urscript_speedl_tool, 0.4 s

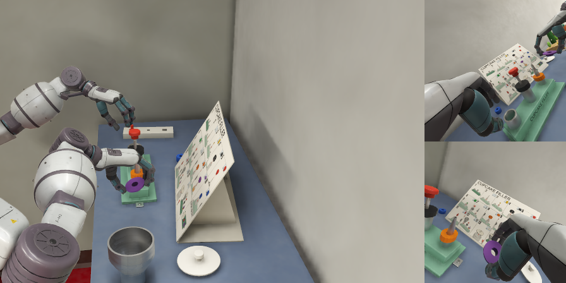R -216 770 1218, 25 95 20, 91 -31 28, 54, tips 22 20 153, 34 95 155, 9 94 155. L -322 755 1615, 44 89 -14, -85 46 26, 37, tips 21 -29 153, 34 -86 155, 9 -86 155. Base. Camera 914, 1 45 89, 100 -3 0

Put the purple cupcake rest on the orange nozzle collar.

speedl(in_tool([0.189, 0.072, -0.068, 0.21, -0.04, -0.32]), a=5) # right
rq_move(170) # right
set_thumb([0.000, 0.000, 0.000]) # right
set_index([0.000, 0.000, 0.000]) # right
set_middle([0.000, 0.000, 0.000]) # right
speedl(in_tool([0.000, 0.000, 0.000, 0.00, 0.00, 0.00]), a=5) # left
rq_move(177) # left
set_thumb([0.000, 0.000, 0.000]) # left
set_index([0.000, 0.000, 0.000]) # left
set_middle([0.000, 0.000, 0.000]) # left
set_base([0.000, 0.000, 0.000])
